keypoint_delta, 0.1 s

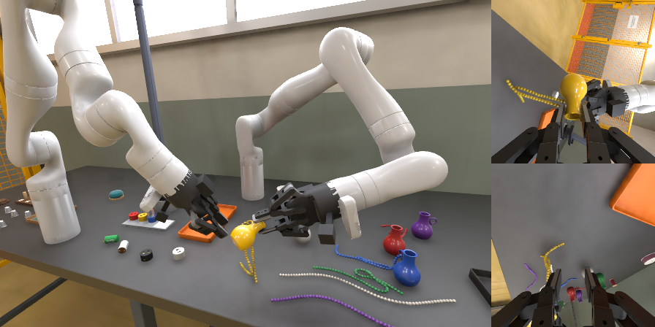R -76 279 478, 53 82 21, -4 -22 97, 35. L 32 250 431, -95 30 0, -29 -94 -18, 24. Camera 397, -1 28 96, 100 5 0

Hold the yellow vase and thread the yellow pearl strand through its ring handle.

R500500500501499501501499501 L500500501506521504492476495
